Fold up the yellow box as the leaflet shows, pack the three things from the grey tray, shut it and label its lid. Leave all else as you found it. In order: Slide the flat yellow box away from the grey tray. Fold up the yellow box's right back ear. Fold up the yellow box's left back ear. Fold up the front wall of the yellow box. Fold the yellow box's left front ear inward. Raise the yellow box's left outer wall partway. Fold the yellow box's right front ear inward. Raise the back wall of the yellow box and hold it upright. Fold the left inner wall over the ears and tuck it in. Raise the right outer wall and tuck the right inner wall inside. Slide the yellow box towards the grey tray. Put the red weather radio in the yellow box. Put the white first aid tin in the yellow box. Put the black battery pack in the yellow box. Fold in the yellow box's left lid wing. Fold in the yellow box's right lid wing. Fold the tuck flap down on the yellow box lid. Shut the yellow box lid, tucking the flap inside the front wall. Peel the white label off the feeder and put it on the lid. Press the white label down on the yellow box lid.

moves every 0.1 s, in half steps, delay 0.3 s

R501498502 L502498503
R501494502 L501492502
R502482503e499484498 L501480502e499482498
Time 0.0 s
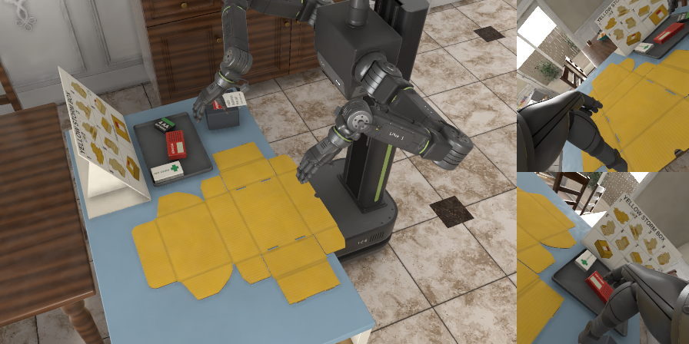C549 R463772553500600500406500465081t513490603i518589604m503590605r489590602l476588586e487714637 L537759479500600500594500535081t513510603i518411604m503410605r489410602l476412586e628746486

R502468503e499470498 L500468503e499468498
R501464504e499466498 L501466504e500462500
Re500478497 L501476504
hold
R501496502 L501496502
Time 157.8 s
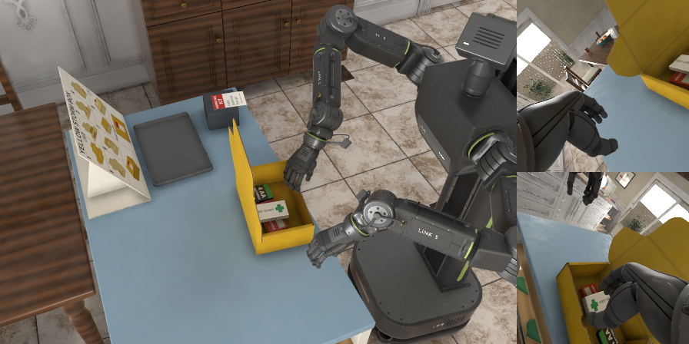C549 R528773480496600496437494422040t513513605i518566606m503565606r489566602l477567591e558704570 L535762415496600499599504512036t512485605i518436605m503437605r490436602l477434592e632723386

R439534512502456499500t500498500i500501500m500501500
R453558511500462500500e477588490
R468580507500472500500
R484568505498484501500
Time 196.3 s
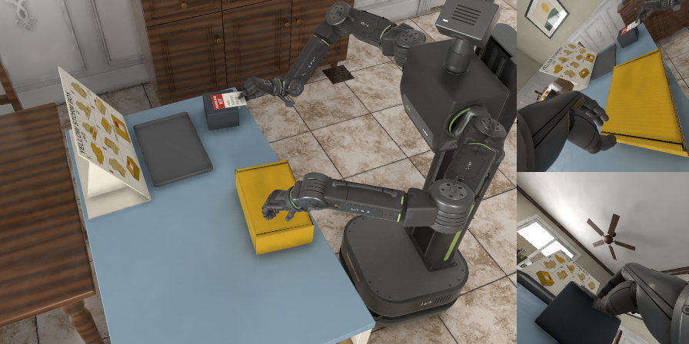C549 R486789594415541467462409486000t513534605i513547606m505537562r492534555l482533550e577746648 L513769450500600500580500440024t513479605i518443605m504443606r490442602l477440592e603724419

R517432502t501508497m500500497l501500498
R517424502i501492497m500500497r500500498l501500498
R510414500t501508497r500500498
R500406500m500500497r500500498l500500498
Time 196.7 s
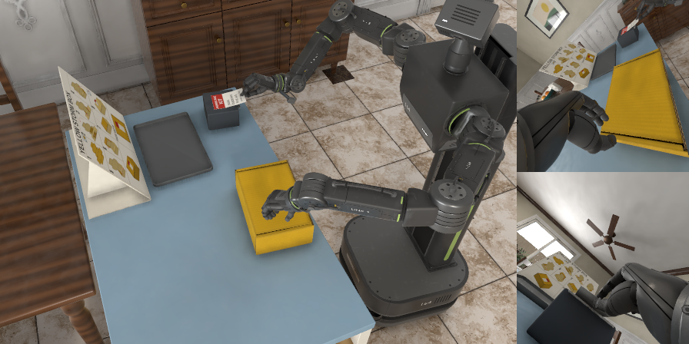C549 R488784595415541467462409486000t513534604i514543605m505537559r492534553l482533548e580744650 L513769450500600500580500440024t513479605i518443605m504443606r490442602l477440592e603724419

R494414499
R496442498m500500498r500500498l500500498
Rm500500498r500500498
hold
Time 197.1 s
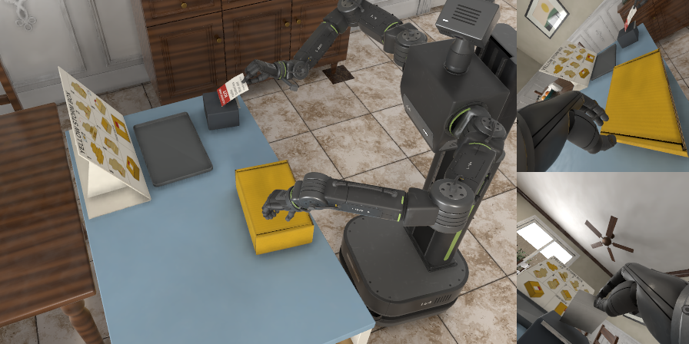C549 R489770595415541467462409485000t512535604i514543605m505537556r492534551l483533546e587741654 L513769450500600500580500440024t513479605i518443605m504443606r490442602l477440592e603724419

hold
Rt502508497m500501499r499501499l500501499
R505498494
R514498456
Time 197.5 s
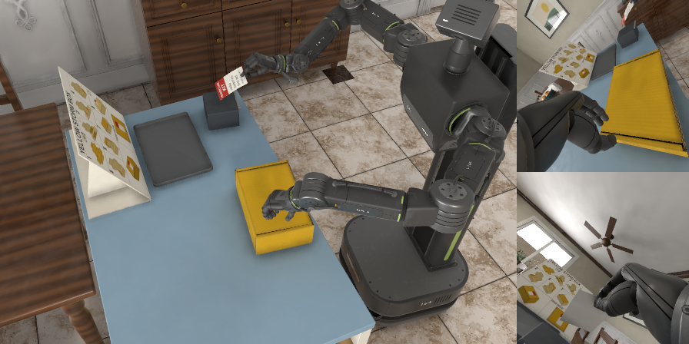C549 R488765595415541467462409485000t512535604i514543605m505537554r492533549l483533545e589739655 L513769450500600500580500440024t513479605i518443605m504443606r490442602l477440592e603724419

R525498412502500499500
R534498380500500497500e444500473
R537498368r500501499l500501499
R538496367500500497500
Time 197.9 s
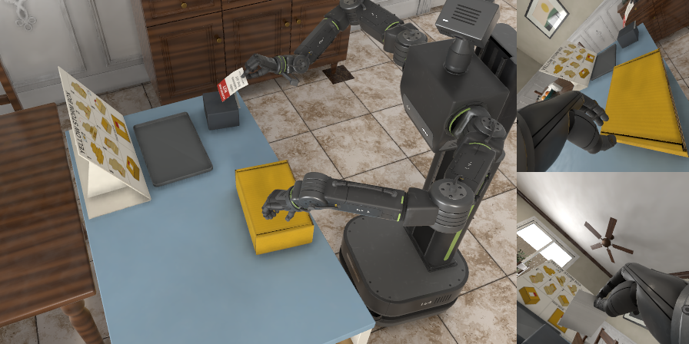C549 R490765591415541467462409485000t513535604i514543605m505538553r491534548l482534544e588739655 L513769450500600500580500440024t513479605i518443605m504443606r490442602l477440592e603724419

R538498367
R538496367502500496500e415506432
R538498367e412506422
R537498368e413508413
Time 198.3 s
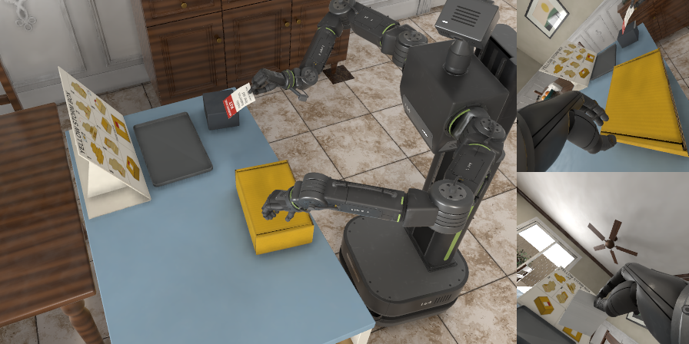C549 R496764567415542467461409485000t513535604i514543605m505538553r491535547l482535543e575740647 L513769450500600500580500440024t513479605i518443605m504443606r490442602l477440592e603724419

R537500368502498499500e422528409
R537498368e433550403
R538500367e444574399
R537500368500500497500e456588390
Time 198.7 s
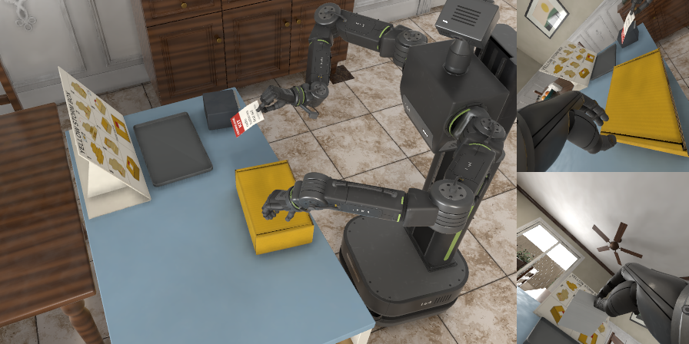C549 R502765547416543468459410485000t513535604i514543605m505538553r492535547l482535543e564741637 L513769450500600500580500440024t513479605i518443605m504443606r490442602l477440592e603724419

R534502367e468596383
R532500369e481598378
R531502367e496602371
R530504368e511600367
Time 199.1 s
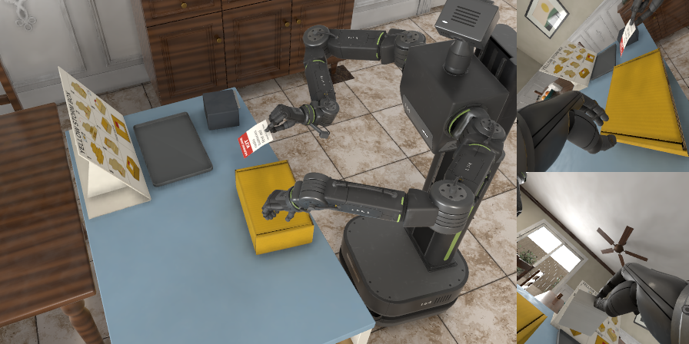C549 R508765524417545468458411484000t513535604i514543605m505538553r492535547l482535543e554751620 L513769450500600500580500440024t513479605i518443605m504443606r490442602l477440592e603724419

R527506368e526596364
R524508368e542590361
R522512374e551580367
R515522412e553568406 L501498502
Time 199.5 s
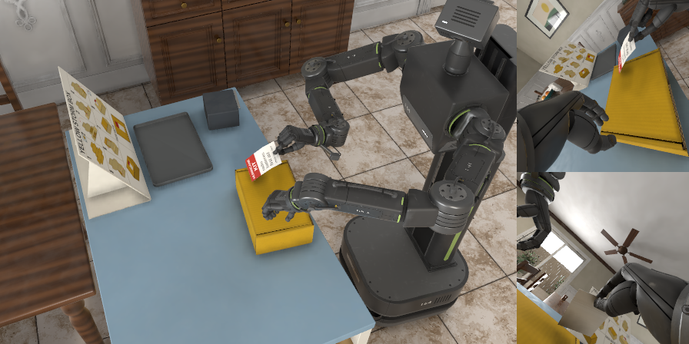C549 R513765501417546468457411484000t513535604i514543605m505538553r492535547l482535543e552768598 L513769450500600500580500440024t513479605i518443605m504443606r490442602l477440592e603724419

R511534456e549556452
R511548491t503508497r500501499
R514556505
R515550506
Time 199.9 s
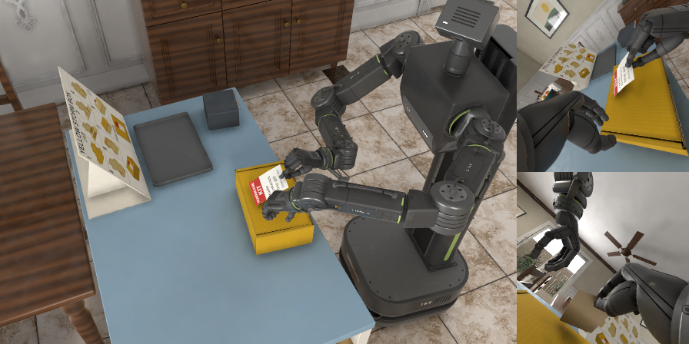C549 R516768481417546468457411484000t513535604i514543605m505538553r492535547l482535543e560782576 L513769449500600500580500440024t513479605i518443605m504443606r490442602l477440592e603724419

R512538503
R510528503
R508524504
hold
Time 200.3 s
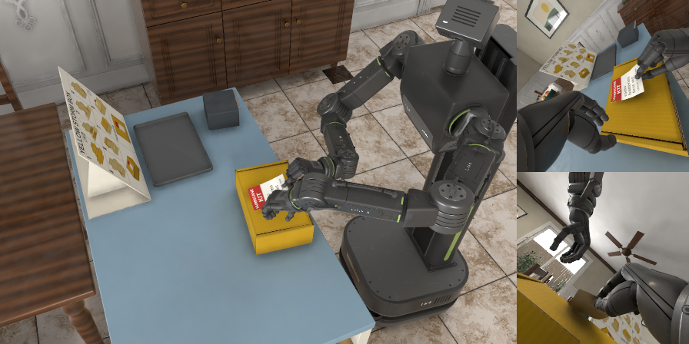C549 R518777481417545468458411484000t513535604i514543605m505538553r492536547l482535543e566789575 L513769450500600500580500440024t513479605i518443605m504443606r490442602l477440592e603724419

hold
R502500503
hold
hold
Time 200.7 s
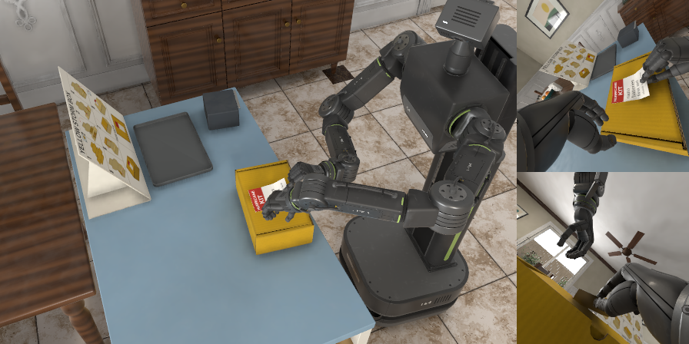C549 R519781482417545468458411484000t513535604i514543605m505538553r492536547l482535543e567791576 L513769450500600500580500440024t513479605i518443605m504443606r490442602l477440592e603724419

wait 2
R501498504
R502500506
hold
R501500504
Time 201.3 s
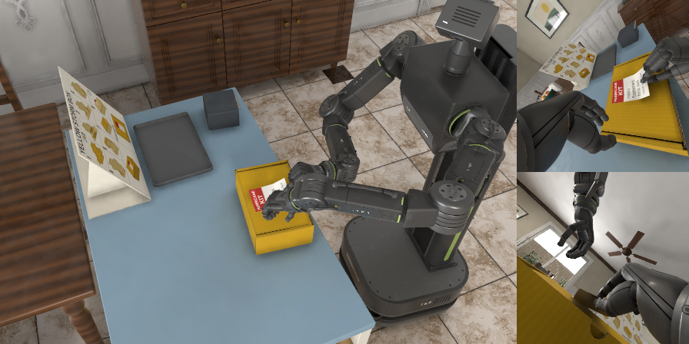C549 R519781482417545468458411484000t513535604i514543605m505538553r492536547l482535543e567791576 L513769450500600500580500440024t513479605i518443605m504443606r490442602l477440592e603724419

hold
hold
R506498501500504500500 L486506541496492495500
R507498499500510500500e514510482 L471516580493486491500
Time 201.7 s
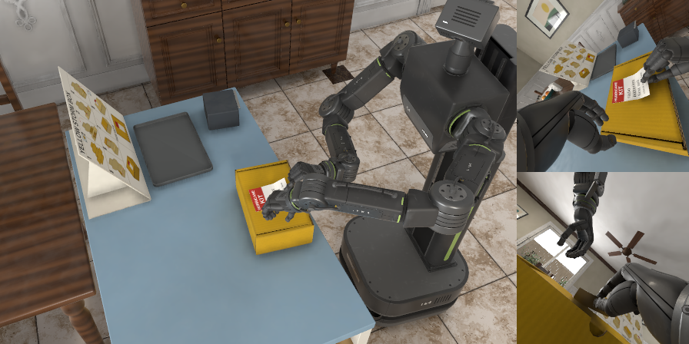C549 R519781482417545468458411484000t513535604i514543605m505538553r492536547l482535543e567791576 L513769450500600500580500440024t513479605i518443605m504443606r490442602l477440592e603724419

R510498500500512500500e522516473 L458524613490480487500
R510498500500514500500e526518472 L458532619489480486500
Re520512480 L463544612489480486500
L470556599492482486500
